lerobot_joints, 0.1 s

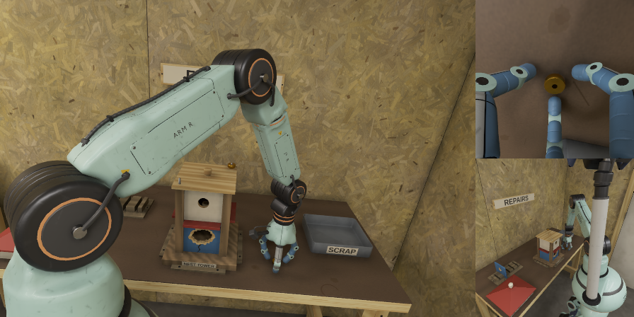R joints 45 51 97 12 26 -46, 336 -376 14, 0 -1 -100, 99 -16 0, 48, tips 0 -33 146, 27 16 146, -27 16 146. Torso joints 280. Base. Camera -339 -224 610, 93 -1 -37, 3 -100 9
{"j1.pos": 45.1, "j2.pos": 51.4, "j3.pos": 97.2, "j4.pos": 11.5, "j5.pos": 26.2, "j6.pos": -46.1, "grip.pos": 34, "thumb_x.pos": 0.0, "thumb_y.pos": -33.2, "thumb_z.pos": 146.1, "index_x.pos": 27.0, "index_y.pos": 15.8, "index_z.pos": 145.7, "middle_x.pos": -27.2, "middle_y.pos": 15.7, "middle_z.pos": 146.0, "t1.pos": 279.7, "forward.pos": 0.0, "left.pos": 0.0, "turn_left.pos": 0.0}

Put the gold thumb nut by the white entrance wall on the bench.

{"j1.pos": 45.0, "j2.pos": 51.6, "j3.pos": 97.1, "j4.pos": 11.5, "j5.pos": 26.3, "j6.pos": -46.2, "grip.pos": 19, "thumb_x.pos": 0.0, "thumb_y.pos": -22.2, "thumb_z.pos": 143.1, "index_x.pos": 15.0, "index_y.pos": 8.8, "index_z.pos": 141.7, "middle_x.pos": -14.2, "middle_y.pos": 8.7, "middle_z.pos": 142.0, "t1.pos": 279.7, "forward.pos": 0.1, "left.pos": 0.0, "turn_left.pos": 0.0}
